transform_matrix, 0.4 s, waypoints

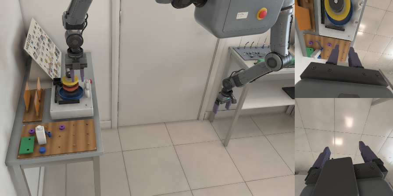R 170 -270 669, 0 0 -100, 11 -99 0, 94. L 224 619 1036, 2 -1 -100, -18 -98 0, 32. Base. Camera -875 790 1777, 71 -35 -61, -39 -92 8
right matrix: 0.993 0.115 0.002 0.170 0.115 -0.993 0.000 -0.270 0.001 0.000 -1.000 0.669; gripper: 0.094
left matrix: 0.984 -0.176 0.020 0.224 -0.176 -0.984 -0.008 0.619 0.021 0.004 -1.000 1.036; gripper: 0.032
base: 0.000 0.000 0.000

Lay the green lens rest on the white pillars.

right matrix: 0.993 0.115 0.002 0.170 0.115 -0.993 -0.001 -0.270 0.002 0.001 -1.000 0.670
left matrix: 0.980 -0.175 0.089 0.140 -0.175 -0.984 -0.015 0.742 0.090 -0.001 -0.996 1.091; gripper: 0.070
